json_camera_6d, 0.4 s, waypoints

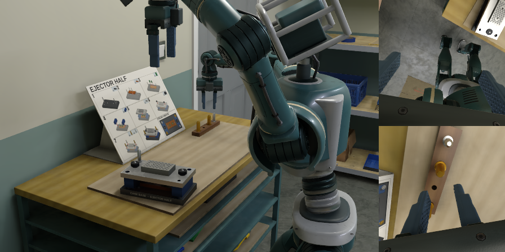R 85 -87 2010, 0 94 33, 100 1 -3, 34. L -62 -164 1104, 0 94 34, 27 -33 91, 110. Base. Camera 713, 0 -94 -34
{"right": {"position": [0.085, -0.087, 2.010], "rotation": [0.027, -0.332, 0.943, 1.000, 0.008, -0.025], "gripper": 0.034}, "left": {"position": [-0.062, -0.164, 1.104], "rotation": [-0.962, -0.090, 0.257, 0.272, -0.325, 0.906], "gripper": 0.110}, "base": [0.000, 0.000, 0.000]}

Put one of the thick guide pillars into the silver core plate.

{"right": {"position": [0.086, -0.084, 2.013], "rotation": [0.028, -0.335, 0.942, 1.000, 0.008, -0.027], "gripper": 0.034}, "left": {"position": [-0.062, -0.164, 1.103], "rotation": [-0.962, -0.090, 0.257, 0.273, -0.325, 0.906], "gripper": 0.110}, "base": [0.000, 0.000, 0.000]}
